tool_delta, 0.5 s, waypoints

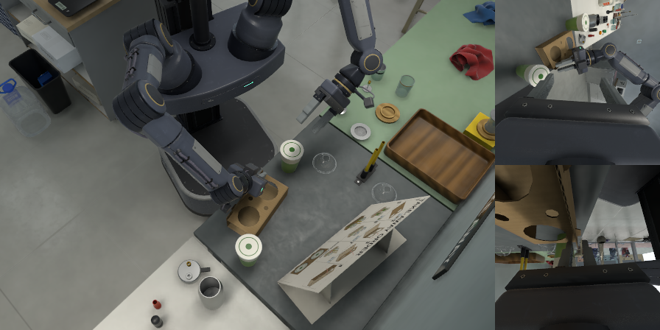R 45 1167 633, 41 70 59, -83 2 56, 18. L 176 981 687, -65 55 -54, -51 -83 -23, 90. Base. Camera 1911, 1 87 49, 100 -1 0

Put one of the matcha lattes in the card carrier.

R485485443493511484540 L486473527532489512500 B500500500
